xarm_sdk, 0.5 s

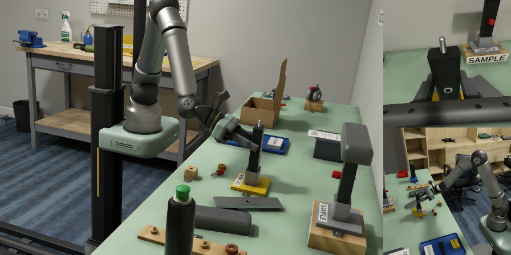R 551 -311 134, 94 0 -34, 0 -100 0, 43. Base. Camera 705 -1361 520, -30 90 -32, 94 34 7
arm.set_servo_cartesian([551.2, -311.3, 133.6, -179.3, -69.9, -0.7])
arm.set_gripper_position(335)
base.move(0.0, 0.0, 0.0)

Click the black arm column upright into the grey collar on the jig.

arm.set_servo_cartesian([551.1, -311.2, 118.8, -179.0, -69.7, -0.9])
arm.set_gripper_position(224)
